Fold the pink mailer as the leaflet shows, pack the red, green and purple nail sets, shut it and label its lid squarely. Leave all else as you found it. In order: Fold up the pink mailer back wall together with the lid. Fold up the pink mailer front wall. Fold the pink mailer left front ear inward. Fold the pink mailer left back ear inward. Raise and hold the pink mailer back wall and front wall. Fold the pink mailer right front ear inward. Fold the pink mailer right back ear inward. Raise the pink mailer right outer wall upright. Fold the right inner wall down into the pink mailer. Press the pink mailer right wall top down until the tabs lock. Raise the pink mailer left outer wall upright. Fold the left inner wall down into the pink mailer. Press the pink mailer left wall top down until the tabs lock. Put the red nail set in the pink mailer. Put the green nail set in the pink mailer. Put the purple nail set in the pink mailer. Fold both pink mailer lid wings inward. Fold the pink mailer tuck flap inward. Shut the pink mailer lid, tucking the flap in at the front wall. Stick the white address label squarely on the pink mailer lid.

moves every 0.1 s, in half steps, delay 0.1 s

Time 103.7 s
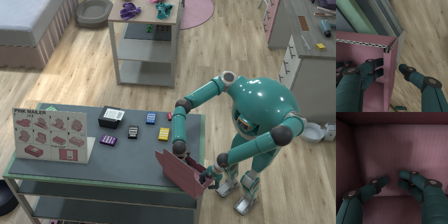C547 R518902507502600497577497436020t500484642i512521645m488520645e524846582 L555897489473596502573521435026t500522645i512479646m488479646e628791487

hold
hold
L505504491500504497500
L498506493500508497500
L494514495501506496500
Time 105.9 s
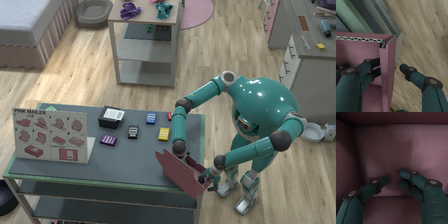C547 R518902507502600497577496436020t500484642i512522645m488521645e524846583 L554899488480598502571516432032t500525646i512475647m488475647e626797484

L489506506481496473500i500510497
R499526502 L493508505481496473500i500507498m500503499
L496510502483498477500i500504499m500499500
L498510499488498487500i500501500m500498501
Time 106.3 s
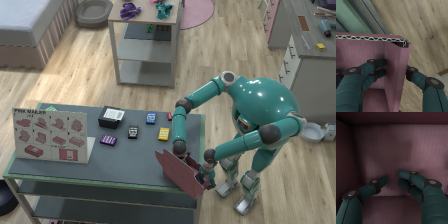C547 R518902507501600497577497436020t500483642i512521645m488520645e524846582 L552899489497599490574496433027t500526646i512483644m488482644e615797494

Li500500501m500496501
Li500498501m500495502
Li500497502m500495502
Lt500490500i500501502m500510501
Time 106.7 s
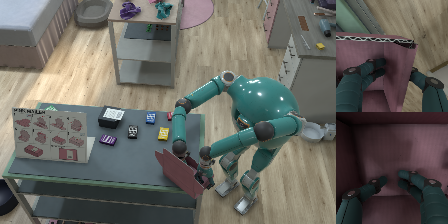C547 R518902507501600498577497436020t500483642i512520645m488519645e524846582 L552899490502599485574488434029t500526646i512481645m488479645e611798497

Lt500484500i500511501m500520493
L498504499t500485500i500520492m500520492
Lt500483498m500520492
Lt500480496m500520491
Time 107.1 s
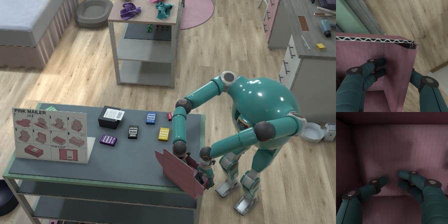C547 R518902507501600498577497436020t500483642i512520645m488519645e524846582 L552899490502599485574488434021t500521648i512482647m488483646e611798497

Lt500477494m500519491
Lt500473490m500519491
Lt500470485
Lt500470484
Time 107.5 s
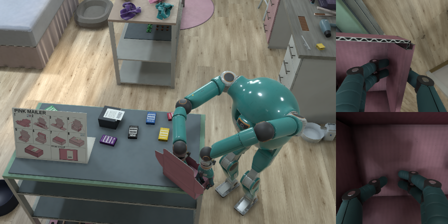C547 R518902507501600498577498436020t500483643i512520645m488519645e524846582 L553900489503599484574487434010t500515649i512488643m488488644e611798497

Lt500496497
Lt500494496
Lt500492494i500507497
Lt500485492m500513493
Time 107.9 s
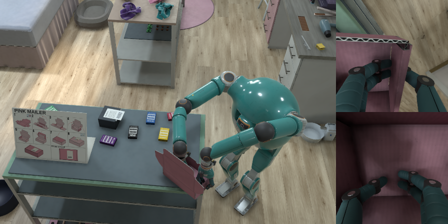C547 R518902506501600498577498436020t500482643i512520645m488519645e524846582 L553900489503599484574487434004t500515647i512493641m488494642e611798497

R497522503 Lt500479490i500504498m500513492
R506504500501506498500 Lt500475489m500514492
R511484499501512498500 L492498503502502501500
R504482511501514498500m500503501 L482498511502506501500
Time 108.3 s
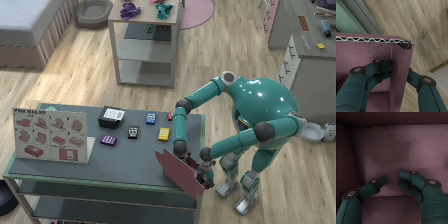C547 R519901506502600498575498434025t500479644i512522646m488521646e524846582 L553900489504599485574487434003t500514646i512493641m488494641e611798497

R486488525500514500500t500498501 L473500519502510501500t500494499
R478498534500512500500 L467502522500512500500t500492499i500507497
R478500531500512500500 L469502521500512500500t500488498
R479500530500512500500t500499500 L470502519500512500500t500482495
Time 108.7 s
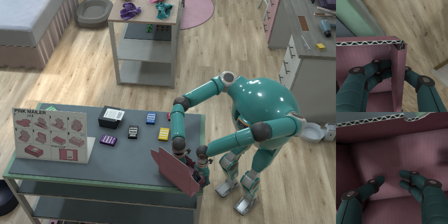C547 R517899512501600498568498427029t500477645i512523646m488522646e521845586 L547900493502599485569487428004t500515648i512492641m488495641e609800499

R480502533500512500500 L469502521502512501500t500478491
R478502534501512498500e482496532 L469504521502512501500t500474488i500507497
R478502531501512498500 L469504521500512500500
R479500530500512500500 L469504521500512500500
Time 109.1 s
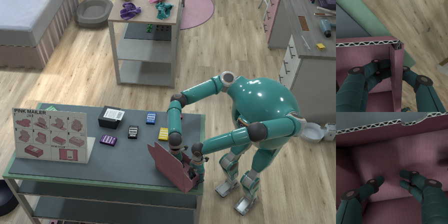C547 R512899519501600498561498421030t500476645i512523646m488522646e517845593 L541900497501599485562488422003t500513648i512491642m488494642e605803501

R480500533500512500500 L469504521500514500500
R480502533500512500500 L469504521502512501500
R479502530501512498500 L472504520502512501500
R487502518 L482504511
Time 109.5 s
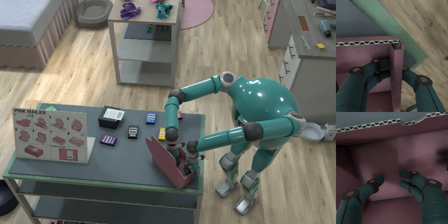C547 R508899525501600498554498416030t500476645i512523646m488522646e514845600 L534900501499599485555488417003t500512648i512491642m488493642e601807505

R496502507500502500500
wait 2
R498502499
hold
R497506497500498500500 Lt500499499i500505498m500508496
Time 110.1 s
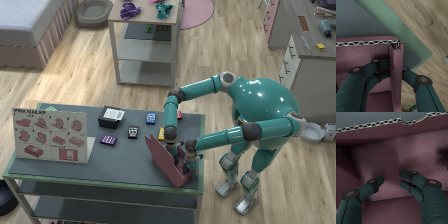C547 R507899527501600498552498415030t500476645i512523646m488522646e513845602 L533900502499599485553488416003t500512648i512490642m488493642e600808506

R491516495500492500500 L498502499t500501500i500501500m500501500
R485524492500488500500 Lt500501500i500498500m500499500
R484526494500488500500 L500500497t500501499i500497500m500497500
R488520495500492500500 L501480498t500502499i500495500m500496500
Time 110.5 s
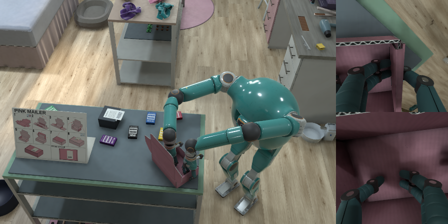C547 R505901526501600498556498417029t500476645i512523646m488522646e514846601 L532900502499599485553488416006t500515648i512490642m488493642e600809506

R493520496 L500446497t500510499i500489502m500490502
L500422494t500511498i500485503m500484503
Rt500497502 L498420490504498501500t500508498i500489503m500487503
Rm500501501 L500436476511492502500t500502498i500495502m500494502
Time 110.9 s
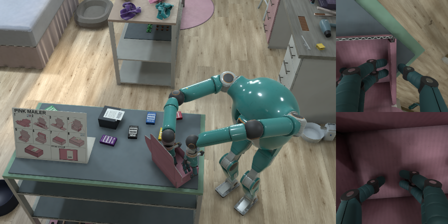C547 R504901525501600498559498419027t500478644i512522646m488522646e515846600 L533890502499599485553488416023t500522647i512480644m488483644e603803506

Rt500496503i500501501m500502501 L503466457519488506500i500501502
L503490457519488506500t500499500m500501501
Rt500495503 L501500477
hold
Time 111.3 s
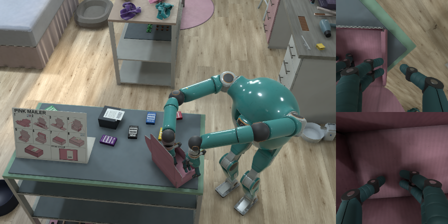C547 R504901525500600498559498419028t500478645i512523647m488523647e515846600 L534881495496600496559499419031t500524645i512476646m488477646e608802499

Rt500495502
hold
R497522500500498497500t500494502m500500499
Rt500494502 L497502497
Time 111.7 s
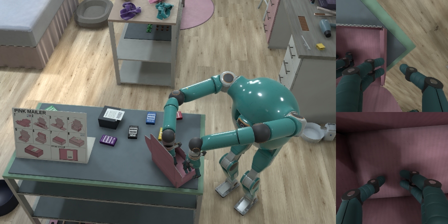C547 R504901525500600499559499419029t500478645i512523647m488523647e515846600 L534880495496600497560500420030t500524645i512477647m488477646e608802498

L494502498
R496522502498500499500t500493502i500500499 L494504498
hold
Rm500500501 L497502497
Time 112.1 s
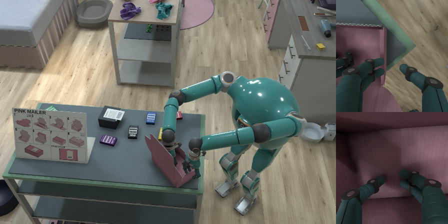C547 R504901525501600499559499420029t500477645i512523647m488523646e515846599 L533881495496600497560500420030t500524645i512477647m488477646e608802499

Rt500493503
Ri500500501
Rt500492503 L497514500
L497524503500498500500
R496522502 L497526503
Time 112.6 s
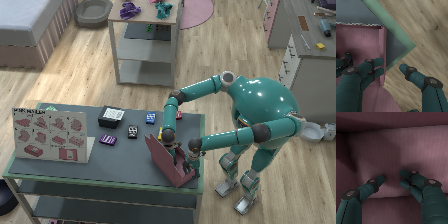C547 R504901525500600499559499420029t500477645i512523647m488523647e515846600 L533882495496600497560500420030t500524645i512477647m488477646e608802498

L497522500
L497524500
Rt500491503 L498528499
R496522502 L500528497m500499501
